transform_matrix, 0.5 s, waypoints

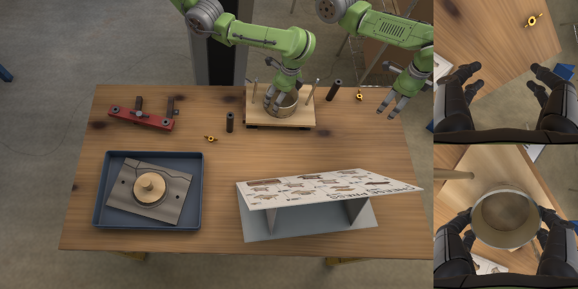R 391 102 912, 1 1 -100, -55 84 1, 100, tips 19 -58 148, 18 58 148, -18 56 148, -18 -56 148. L 526 420 959, 3 3 -100, -60 80 0, 85, tips 18 50 146, 18 -50 147, -18 -50 147, -18 50 147. Base. Camera 911 -240 1790, -41 8 -91, 24 97 -2
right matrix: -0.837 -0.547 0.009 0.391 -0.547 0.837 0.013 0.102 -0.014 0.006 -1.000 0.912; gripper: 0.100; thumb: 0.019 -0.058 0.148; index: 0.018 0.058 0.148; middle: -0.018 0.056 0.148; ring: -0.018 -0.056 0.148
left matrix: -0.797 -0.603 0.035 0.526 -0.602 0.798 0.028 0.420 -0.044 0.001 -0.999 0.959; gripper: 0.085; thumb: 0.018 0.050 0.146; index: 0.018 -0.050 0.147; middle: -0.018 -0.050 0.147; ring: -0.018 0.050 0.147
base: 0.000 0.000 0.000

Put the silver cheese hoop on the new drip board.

right matrix: -0.837 -0.548 0.004 0.393 -0.548 0.837 0.006 0.102 -0.006 0.003 -1.000 0.905; gripper: 0.085; thumb: 0.018 -0.049 0.149; index: 0.019 0.044 0.149; middle: -0.017 0.044 0.149; ring: -0.017 -0.044 0.149
left matrix: -0.800 -0.599 0.046 0.526 -0.598 0.801 0.028 0.420 -0.054 -0.005 -0.999 0.958; gripper: 0.084; thumb: 0.018 0.051 0.147
